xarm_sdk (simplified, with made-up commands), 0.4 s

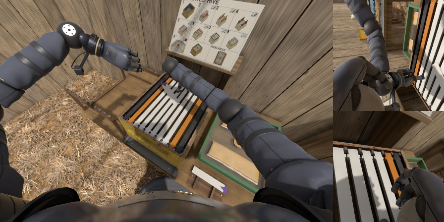R 633 -113 298, 0 0 -100, 26 -96 0, 31, tips 16 15 108, 16 79 109, 6 43 74, -10 40 66, -22 39 60. L 568 125 504, 57 -51 -64, 66 75 0, 15, tips 15 -26 124, 15 -69 126, 6 -44 74, -10 -40 66, -22 -39 60. Base. Head 0 54. Camera 124 1 807, 58 0 -81, 0 -100 0
right.set_servo_cartesian([633.0, -113.3, 297.7, -179.9, -0.2, 15.3])
right.set_gripper_position(278)
right.move_thumb(15.6, 14.8, 108.2)
right.move_index(15.9, 78.9, 108.6)
right.move_middle(6.0, 43.5, 74.3)
right.move_ring(-10.0, 40.0, 66.1)
right.move_little(-21.6, 38.8, 60.0)
left.set_servo_cartesian([568.0, 124.8, 504.3, -179.9, 50.0, 138.7])
left.set_gripper_position(137)
left.move_thumb(14.8, -26.0, 124.2)
left.move_index(14.8, -69.3, 126.1)
left.move_middle(6.3, -43.6, 74.2)
left.move_ring(-10.3, -40.1, 66.0)
left.move_little(-21.5, -39.4, 59.6)
base.move(0.0, 0.0, 0.0)
head.move(0.0, 54.3)

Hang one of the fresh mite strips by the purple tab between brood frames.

right.set_servo_cartesian([632.4, -113.8, 298.3, -179.9, -0.4, 15.3])
right.set_gripper_position(280)
right.move_thumb(15.7, 14.7, 108.1)
right.move_index(16.1, 79.6, 108.5)
right.move_middle(6.1, 43.5, 74.4)
right.move_ring(-10.0, 40.1, 65.3)
right.move_little(-21.4, 38.8, 60.1)
left.set_servo_cartesian([566.6, 125.0, 504.3, -179.9, 50.0, 139.3])
left.move_thumb(15.5, -25.3, 124.2)
left.move_index(15.0, -69.7, 125.8)
left.move_middle(6.2, -43.8, 73.8)
left.move_ring(-10.4, -40.8, 65.2)
left.move_little(-20.8, -39.5, 59.1)
base.move(37.9, 2.8, 8.7)
